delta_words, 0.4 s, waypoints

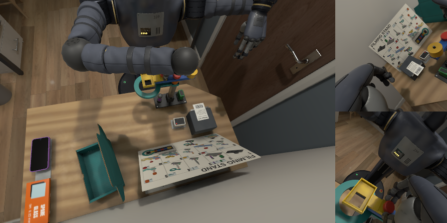R 46 517 367, 0 100 0, -23 0 97, 22, tips 15 26 124, 24 63 125, 6 64 125, -10 40 66, -21 39 60. L 339 451 465, 0 100 0, 10 0 99, 56, tips 15 -11 124, 24 -82 126, 6 -82 125, -10 -40 66, -21 -39 60. Base. Camera 784, 11 92 36, 99 -12 0

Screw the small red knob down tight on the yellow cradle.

R right 0 cw 19 close 17t501512497i499495498m500494498r500500498l500500498 L left 1 cw 1 open 1t500501500i500500500m500500500r500500498l499499499
